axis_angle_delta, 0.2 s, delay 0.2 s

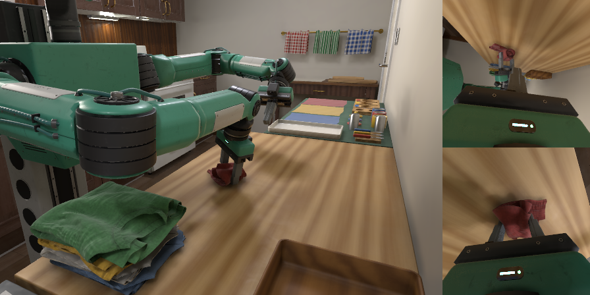R 460 122 21, -21 14 -97, -81 53 25, 48. L 501 318 134, 0 -77 -64, 100 1 0, 0. Base. Camera 773 -576 352, -41 85 -32, 90 43 -1

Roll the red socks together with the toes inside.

right position: 0.6 -0.4 0.1; rotation: 0.51 0.86 -0.06 5.6; gripper: 3.6
left position: 0.0 0.0 0.0; gripper: 0.0
base: 0.0 0.0 0.0
